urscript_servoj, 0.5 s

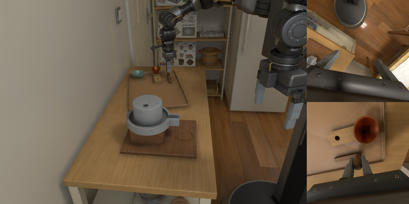R joints 96 77 -121 86 -65 3 -73, 395 -630 57, 0 0 -100, -13 -99 0, 22. L joints 136 25 -125 143 -51 15 -160, 350 200 267, 0 0 -100, 0 100 0, 110. Torso joints 799. Camera 741 632 605, -16 -85 -51, -97 22 -5
servoj([1.6784, 1.3463, -2.1193, 1.4992, -1.1298, 0.0546, -1.2821]) # right
rq_move(205) # right
servoj([2.3650, 0.4403, -2.1854, 2.5008, -0.8881, 0.2666, -2.7860]) # left
rq_move(0) # left
set_torso([0.799])

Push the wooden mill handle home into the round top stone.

servoj([1.7269, 1.3533, -2.0911, 1.5388, -1.2054, 0.0450, -1.2514]) # right
rq_move(255) # right
servoj([2.3652, 0.4417, -2.1859, 2.5018, -0.8883, 0.2660, -2.7866]) # left
